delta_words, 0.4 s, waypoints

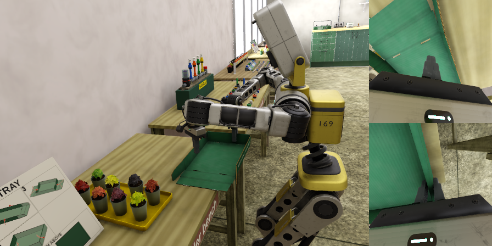R 215 623 1389, -2 100 -2, 39 2 92, 15. L 6 563 1159, 1 100 0, -47 1 88, 0. Base. Camera 1454, -3 35 94, 100 9 0

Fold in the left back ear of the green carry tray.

R right 2 down 9 away 2 tipaway 1 tipright 1 close 7 L left 98 down 3 near 7 cw 7 tipleft 1 B500500500
